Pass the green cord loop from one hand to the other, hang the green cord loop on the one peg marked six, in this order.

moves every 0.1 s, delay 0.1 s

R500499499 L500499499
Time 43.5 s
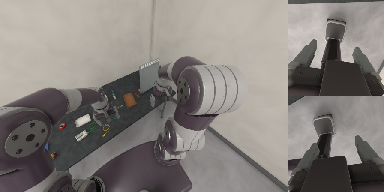C549 R525624340500600499590500544094e530533280 L449636318500600501590500543094e446539261

B504498499
B513494498
B526488496
B538482493
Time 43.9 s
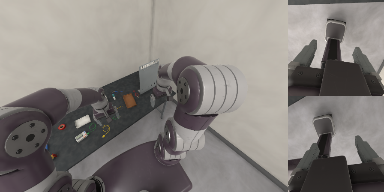C549 R525623340500600500590500544094e529533281 L449636318500600501590499543094e446539262

B547477491
L500502508 B552474491
B555473490
B553475490
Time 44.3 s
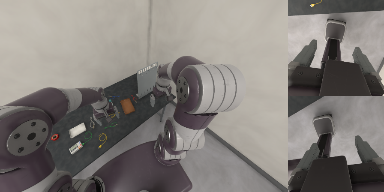C549 R526624339500600499590501544094e530533279 L449637317500600500590500543094e446539259

B548477491
R499498494 B540481493
B528486495
B515492497
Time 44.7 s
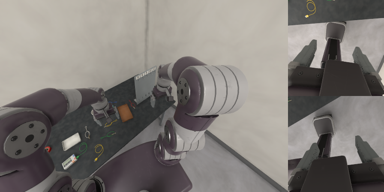C550 R526624338500600499590501544094e530533277 L449637316500600500590500543094e446538258

hold
hold
hold
hold
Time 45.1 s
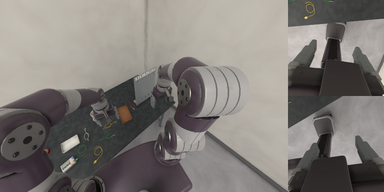C549 R525623339500600500590500544094e529533280 L449636317500600501590499543094e446538261

hold
hold
hold
hold
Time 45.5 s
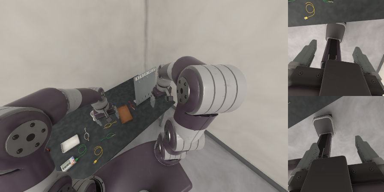C549 R525624339500600499590501544094e530533279 L449636317500600500590500543094e446539260

hold
hold
L492513500500506501500
L483528501499512501500
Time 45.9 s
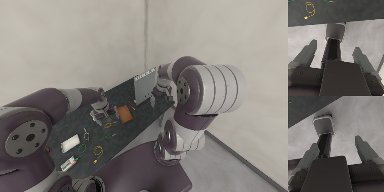C549 R525624340500600499590500544094e529533280 L448638318500600501592500540094e446539262

L475541501498518502500
L470549501498522503500
L468552501498524503500
L467553501498524502492
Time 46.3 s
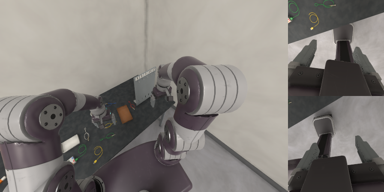C549 R525624339500600499590501544094e530533280 L436658319496600497599504511094e441547276

L468552501499524502500
L469552500499523503491
L468552500498523503500
L468553501497524502490
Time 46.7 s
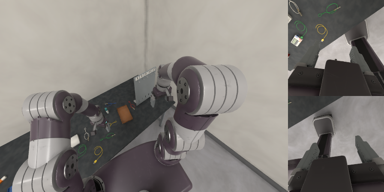C549 R525624340500600499590501544094e530533280 L423682320492600495597506476077e433562291

L468552501497524502500
L468552501497524503490
L468552501497523502500
L469552501497523502490
